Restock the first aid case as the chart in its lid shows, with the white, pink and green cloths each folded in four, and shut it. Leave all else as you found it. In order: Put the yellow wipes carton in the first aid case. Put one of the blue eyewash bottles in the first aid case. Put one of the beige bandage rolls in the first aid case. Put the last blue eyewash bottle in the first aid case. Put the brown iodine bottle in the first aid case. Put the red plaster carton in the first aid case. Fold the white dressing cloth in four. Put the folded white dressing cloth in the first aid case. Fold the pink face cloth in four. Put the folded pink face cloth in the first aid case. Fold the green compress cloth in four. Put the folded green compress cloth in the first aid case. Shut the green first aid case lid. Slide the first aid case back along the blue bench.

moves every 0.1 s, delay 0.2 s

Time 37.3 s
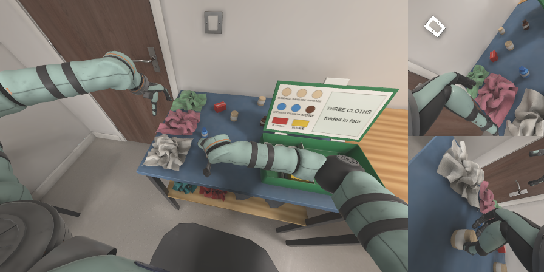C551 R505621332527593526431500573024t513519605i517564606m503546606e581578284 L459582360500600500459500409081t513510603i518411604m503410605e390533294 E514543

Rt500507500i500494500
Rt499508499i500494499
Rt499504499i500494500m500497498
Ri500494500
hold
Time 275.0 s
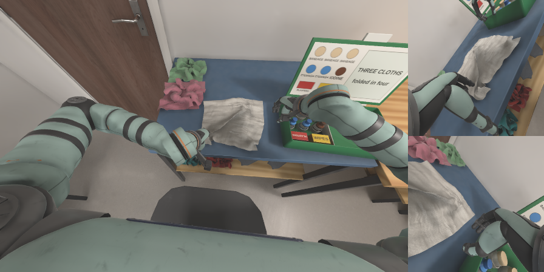C562 R573607330500600500499500600034t513516604i518563605m503563605e627574256 L501616304501600500457500410061t512510603i513411604m505463563e420573308 E506554

hold
L499498499m500500503
Li502500500m499499517
Li504500500m498481535
Li504500500m498454538
Lm499454525
Lm500465509
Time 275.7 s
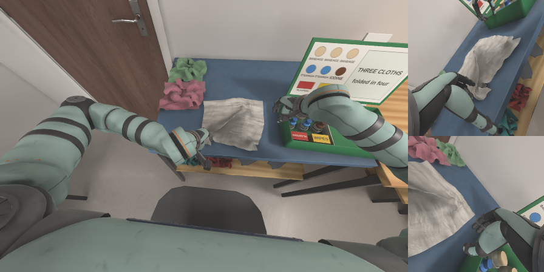C562 R573607330500600500499500600034t513516604i518563605m503563605e627574256 L500616304500600500457500409064t513510603i516411604m504457589e420572308 E506554

Lm500483500
hold
hold
Lm500498500
hold
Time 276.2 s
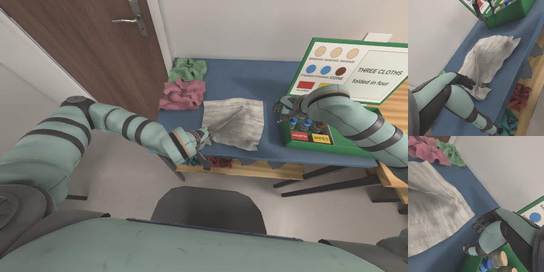C562 R573607330500600500499500600034t513516604i518563605m503563605e627574255 L500616304500600500457500409081t512510603i517411604m503411605e420572308 E506554

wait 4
L499496503t500498501i500502501m500503500
L498494507t500494501i500506501
L497492510500499500500m500505500
L497490512i500507501m500505500
L497488515501499500500i500506500m500505500
L496487516501499500500t500495500i500506500m500507500
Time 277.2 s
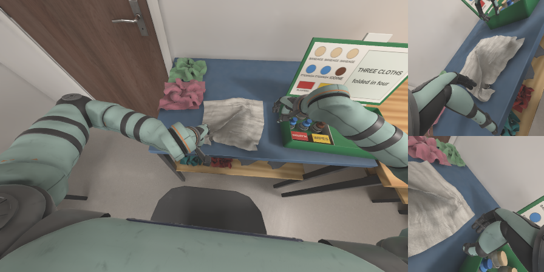C562 R573607330500600500499500600034t513516604i518563605m503563605e627574255 L500614307500600499458500409080t512507604i517416605m503413605e418570308 E506554

L496487517500498500500t500491500i500505500m500511500
L497487516500498500500t500492499i500507500m500507500
L496486516t500493499m500509500
L496487516500499500500t500491500i501507500m500507500
L497489514t500495500i501505500m500505500
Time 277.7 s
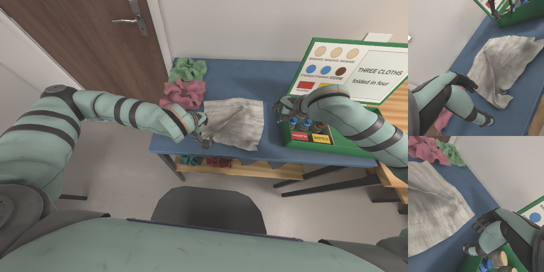C562 R573607330500600500499500600034t513516604i518563605m503563605e627574255 L499608316500600500460500408059t513497605i517425605m503425605e415563309 E506554

L497491511501499500500t500494500i500505500m500505500
L498493508i500505500m500505500
L499494505t500496500i500505500m500505500
Lt500496500i500504500m500504500
Lt500499500i500501500m500501500
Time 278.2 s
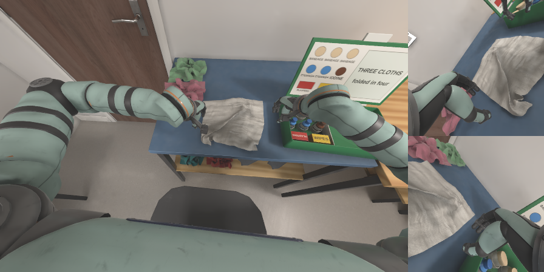C562 R573607330500600500499500600034t513516604i518563605m503563605e627574255 L497603324500600500462500408043t513488605i518433605m503433605e413559310 E506554

L499499499t501491499i500506499m500503499
Lt500499500i500501500m500501500
Lt500493499i500505499m500503499
Lt500502500i500498500m500499500
R499499499m500499500 L499499499500499500500
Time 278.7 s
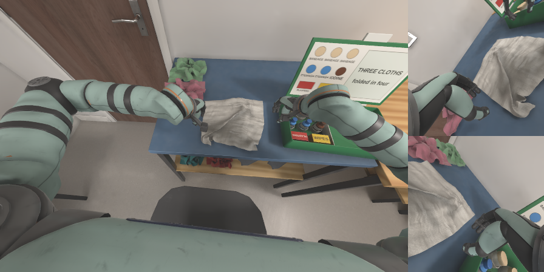C562 R573607330500600500499500600034t513516604i518563605m503563605e627574255 L497602325500600500462500408031t513482604i518440605m503438605e413559310 E506554

R496501499500501500500 L501503502500497500500i500497501m500499501
R493503500500502500500 L504507506500495500500i500499501
R489506502500503500500i500499500 L507512510499492500500
R488509502499504500500i499500500 L507516512499490500500
R487513502499505500500t500505500i500497500m500498500 L507520511500488500500t500499501i500501500m500501500
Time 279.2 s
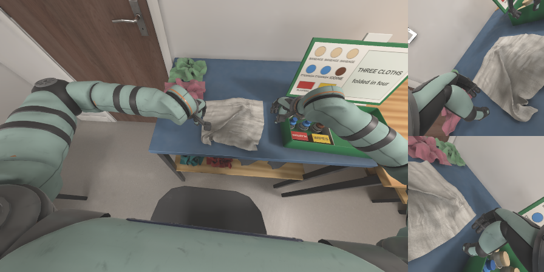C562 R571609331500600500501500600034t513516604i518563605m503562605e626575257 L498605327500600500467500405033t513484604i518437606m503437605e415560310 E506554

R487516501500505500500t500502500i500498500 L507522509500487500500i500502500m500502500
R490518500500505500500t500507499i500496499m500498499 L506523506499487500500t500495499i500504499m500502499e518513502
R492519500499505500500t500499500i501500500m500499500 L505523504500488500500t500499500i500501500m500501500e516512501
R494518500i500501500 L504520501500493500500
R495516500500502500500m500501501 L502516499
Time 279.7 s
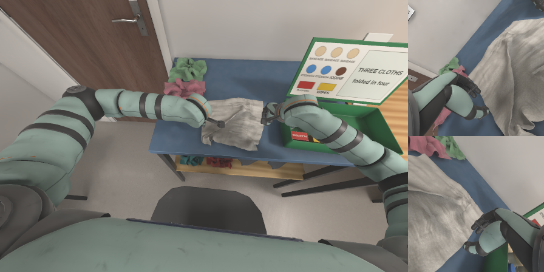C562 R565618332500600498510502599027t513521604i518559605m503560605e620582260 L502617332500600498490498400029t513481604i518440605m503439605e424567311 E506554

R497512499 L500512499
R498508499 L500508499
R499503499 L500504499
hold
hold
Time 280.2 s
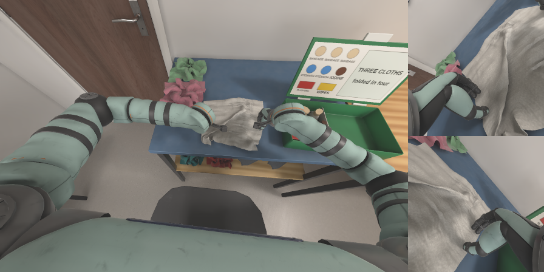C562 R563625332500600498513502599030t513518604i518561605m503561606e617587260 L503625332500600498494498400030t513482605i518439606m503439605e428572310 E506554

L499499499500499500500
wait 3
R499499499
L499500499i500500499
R499500499
hold
L499500499
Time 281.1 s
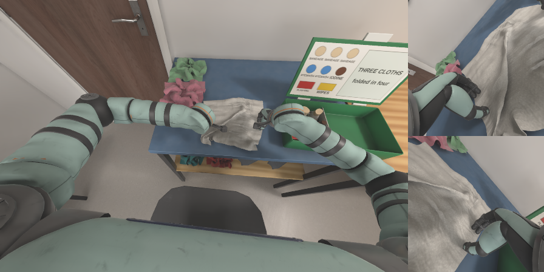C562 R563626332500600498513502599030t513518604i518561605m503561605e616588260 L503626333500600498495498400030t513482605i518440605m503440605e428572310 E506554

R500500499 Li500500501
L500500499
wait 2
Li500499500
R499501500 L499501499m500499500
hold
R500502499
Rt500501500i500499500m500499500 L500502499t500498499
Rt500507499i500497500m500498500 Lt500493499i500504500m500502500
Rt501515497i500492499m500496499 Lt501487497i500507499m500504499
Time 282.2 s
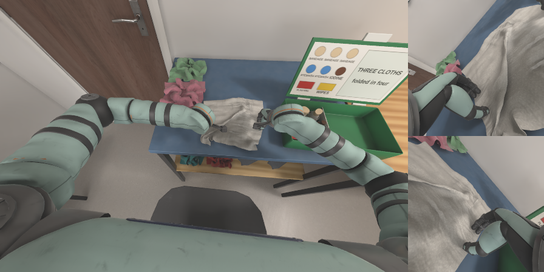C562 R564626332500600498513502599030t513518604i518561605m503560605e617588260 L503626333500600498495498400030t513482605i518440605m503439605e428573311 E506554

Rt502520494i500488497m500494498 Lt501483495i500511497m500506498
Rt502517494i500488497m500493498 L499501499t500502500i500501500m500502500
R499501499t501509497i500494498m500496499 Lt499508502i500497501
Rt499499501i500500501m500499501 L499500498i500493502m500498502
R499501498t499495503i500502501 L499501499i500493502m500498502
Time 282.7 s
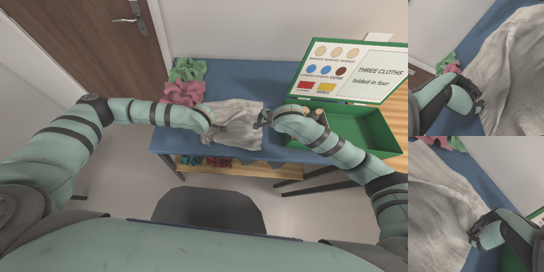C562 R564627332500600498513502599002t514537599i518549603m503553603e616588260 L503626333500600498495498400013t513471602i518447604m504444604e428573310 E506554

Rt499493503i500503502m500501502 Lm500498502
Rt499494503 L499502499500500500500i500494502m500498502
Lt500499500i500497501m500499501
Rt500496501i500503501m500501501 L499502500i500499500m500500501
R500503500t500493501i500505501m500503501 Li500499500
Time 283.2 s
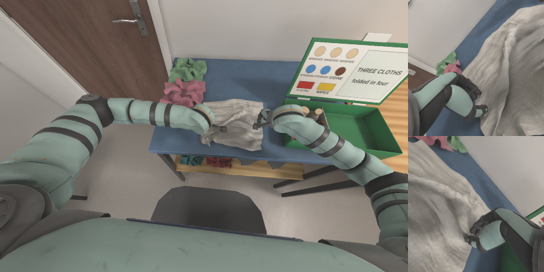C562 R564626332500600498513502599007t513532603i518550604m503553604e616588260 L503626333500600499495499400023t512479604i517443605m504443605e428573311 E506554

Rt499491501i500506501 L500501500
R500502499t499491502i500507502m500504502 Li501499501m500499500
Rt499490502i500507502m500505502
R500502500t500495502m500503502 Lt500498500i500501500m500501500
Ri500503501 Lt501495499i500503499m500502499
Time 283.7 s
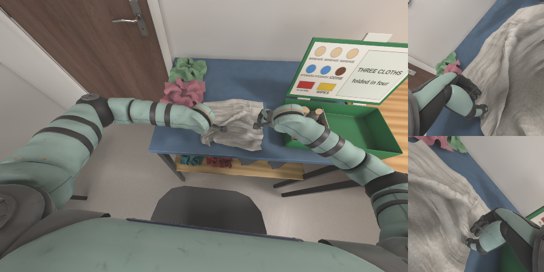C562 R564626332500600498513502599014t513526604i517552604m503553604e617588260 L504626333500600499495499400021t513478604i518444605m504444605e428573311 E506554

Rt500500501i500501501m500500501 L500502499t500499500i500503500m500502500
R500502499t501510498i500496499m500498500 Lt500496499i500503499
Rt502520493i500489496m500494498 Lt501485495i500510497m500505498
R500501499t503522491i500487495m500493497 L499501499t503474489i499517494m500509497
Rt502515494i500491497 Lt503474488i499517493m500509497
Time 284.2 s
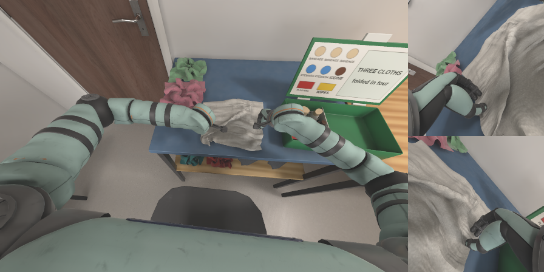C562 R564626332500600498513502599012t512528604i517552604m504553605e617588260 L504626333500600499495499400015t513474604i518447605m504446605e428573311 E506554

R499500499t501507498m500498500 Lt503480490i499514494m500507498
R499501499t501505499i499495499 L499500498t503482491i499513495
Rt501503499i499496499m500500501 L499501499t502485493i500512496m500502500
R499502499t501500500i500498500 Lt502490496i501509497m500500501
Rt501498501i500500501m500501501 L499502499t502494498i501507498m500499501
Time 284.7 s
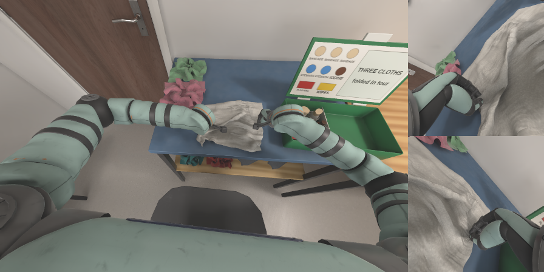C562 R564627332500600498513502599000t513539601i517546603m503547603e616588260 L503626333500600498495498400000t512464601i516452603m504455602e428573310 E506554

Rt501496501i500501501m500502501 L500502499t500497500i500504499m500498501
Rt500496502i500502502m500502502 Lt500500501i500503500m500498501
Lt500501501i500502500m500498501
Rt500497501i500503501m500502501 Lt500502501i500500501
Rt500495502i500504502m500503502 Lt500505502i500496502m500497502
Rt501500500i500501500m500501500 L499501499t500498500i500499501m500499501
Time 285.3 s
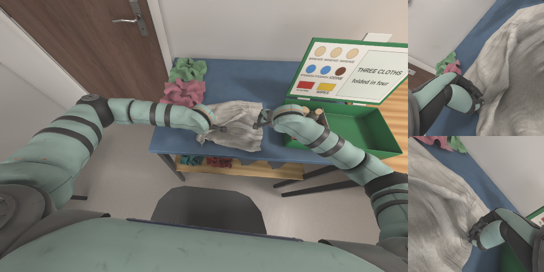C562 R564626332500600498513502599000t513535603i517545604m504547604e616588260 L504626333500600498495498400000t513466603i517454604m504453604e428573311 E506554

Rt501505498i500498499m500499500 Lt501491497i500504498m500502499
R500502499t501509497i500496499m500498500 Lt501488496i500506498m500504499
Rt501510496i500495498m500497499 Lt501488495i500507497
Rt503517491i499489495m500495498 L500501499t502482491i499511495m500505498
R499502499t504522488i499485493m500493497 Lt503478489i499514494m500506497
Rt505522487i499485492 Lt504474486i499517492m500507497
R500499499500500500500t502496503i501501502m500500502 L500499499t504473485m501506497
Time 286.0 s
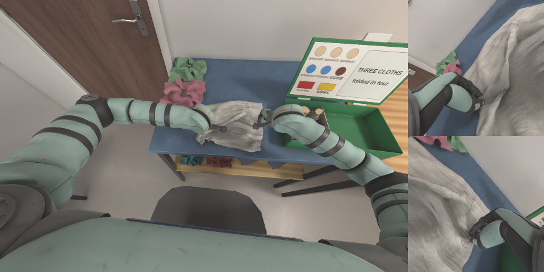C562 R564627332500600498513502599000t512538601i517544603m504544603e617588260 L503626333500600498495498400000t513465603i517454604m503455604e428573310 E506554

Rt502495504m500499502 Li499518491
Rt501496504i499501502 L500499500t504473485m501505497
Rt501502501i500498501m500497501 Li499519491
Rt501504500i500497500m500496500
Rt501504500i500496499m500495500 Lt504472484m500506497
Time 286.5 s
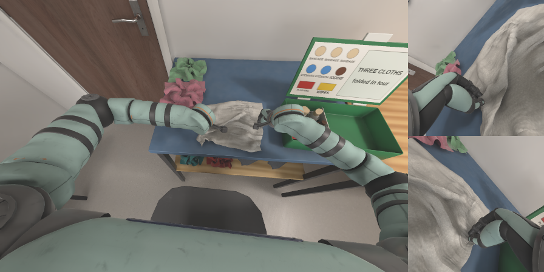C562 R564626332499600498513502599000t512536604i517544605m503543605e617588260 L504626333500600498495498400000t513465603i518454604m504457603e428573310 E506554

Ri500495499 Li499520490
Rt502514495i499491497m501496498
R500501499t504525490i498484493m501492496
R500498499501498500500t503517493i499490495m501498497
R500494499502495500500t502497499i500504499m500509500
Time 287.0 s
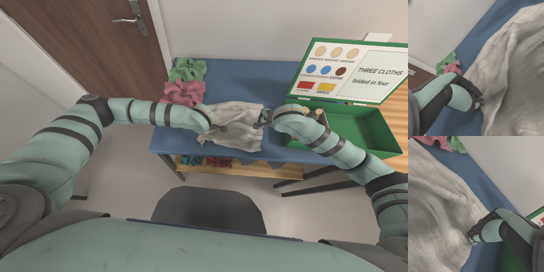C562 R564626332500600498513502599000t511537605i518543606m503539605e617588260 L504626333500600498495498400000t513465603i518454604m504458603e428573310 E506554

R499490497501495499500t502479501i501516501m500517501
R498489494t502481501i499516501m500516501
R497491492t501481500i499514500m501513500
R497493491m501508500
R498495493
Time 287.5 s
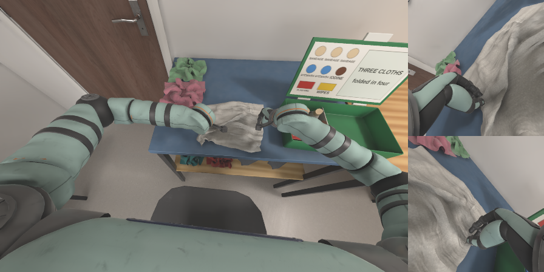C562 R563623331500600500507500600013t513528605i519553606m502552605e618586259 L503626332500600498495498400000t513465603i518454604m504458603e428573310 E506554

R498498494
R499500496
R499501497
R499501498
R499502498
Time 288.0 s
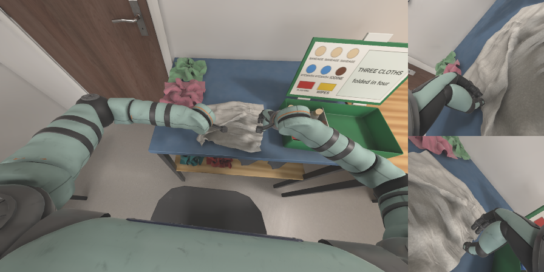C562 R562622328500600500507500600030t513518604i518560605m503560605e619586258 L504626333500600498495498400000t513465603i518454604m504458603e428573310 E506554

R499502499
R499502499
R500502499
R500503499
R499503499
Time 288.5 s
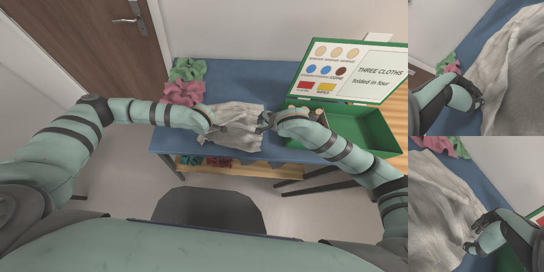C562 R562623327500600500507500600030t513518604i518560605m503560605e619587257 L504626333500600498495498400000t513465603i518454604m504458603e428573310 E506554

R499503500
R499502500
R499501499
hold
R500499499
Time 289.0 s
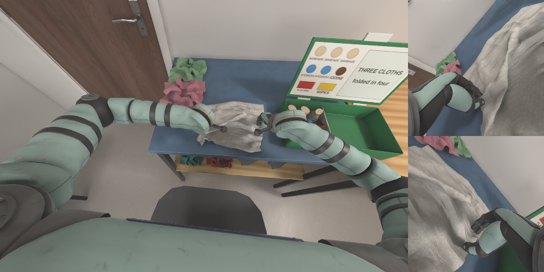C562 R562626327500600499507501600030t513518604i518560605m503560605e618588257 L504626333500600498495498400000t513465603i518454604m504458603e428573310 E506554

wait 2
Rm500501500
hold
R499500499
R499501499
R499502499
hold
Rt499500501
hold
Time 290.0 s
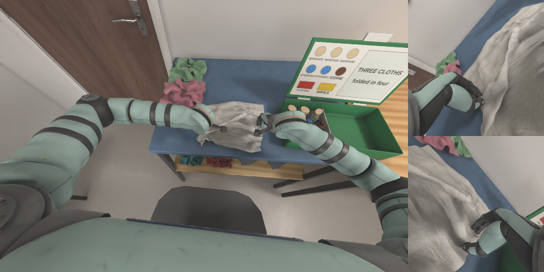C562 R562626327500600500507500600030t513518604i518560605m503560605e618588257 L504626333500600498495498400000t513465603i518454605m504458603e428573310 E506554

hold
R500501499
hold
Rt500499500
hold
Rt500498500
hold
Rt500501500i500499500
Rt501509498i500495499m500497499
Rt501517496i499490498m500495499
Rt502520494i499488497m500494498
Rt502519493i499487496m500493498
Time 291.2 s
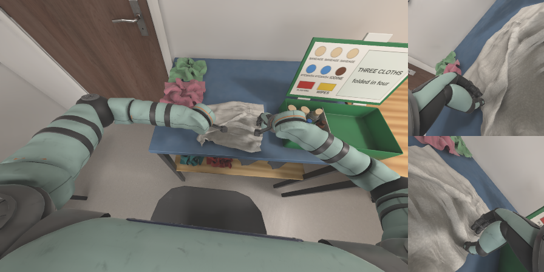C562 R562626327500600499507501600024t513522604i518558605m503560605e618588257 L504626333500600498495498400000t513465603i518454604m504458603e428573310 E506554

R499501499t501510497i500493498m500495499
Rt500501501i500498500m500498501
R499501499t499497502i500501501m500501502
Rt499495502i500502501
Rt500495502i500502502m500501502
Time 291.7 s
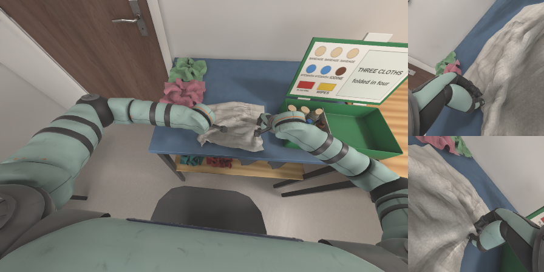C562 R562627327500600500507500600002t514536601i517549603m503552603e618588256 L504626333500600498495498400000t513465603i518454605m504458603e428573310 E506554

R500502499t500496502
Rt500494502i501504502m500502502
Rt499492502i501507502m500504502
Rt499490502i501508502
R499502499t499490502i500508502m500505502
Rt500490501i500508501m500505501
Rt500491501i500507501m500505501
